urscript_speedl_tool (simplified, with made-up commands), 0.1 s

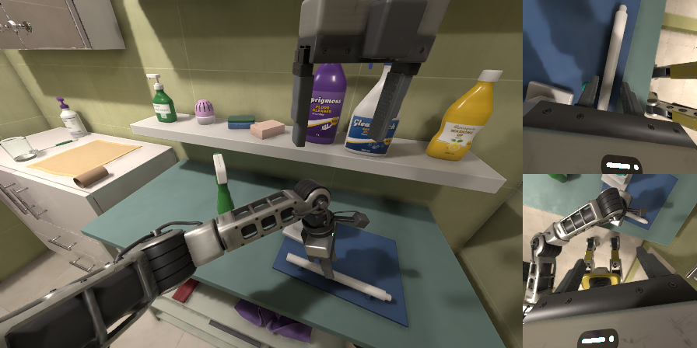R 95 82 218, 0 100 0, 99 0 16, 91. L 172 445 268, 33 93 -16, -43 0 -90, 40. Base. Camera 513, 0 55 84, 100 0 0

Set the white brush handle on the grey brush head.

right: speedl(in_tool([0.000, 0.000, 0.000, 0.00, 0.00, 0.00]), a=5)
right: rq_move(44)
left: speedl(in_tool([0.005, -0.012, 0.120, 0.03, 0.00, -0.07]), a=5)
left: rq_move(163)
set_base([0.000, 0.000, 0.00])
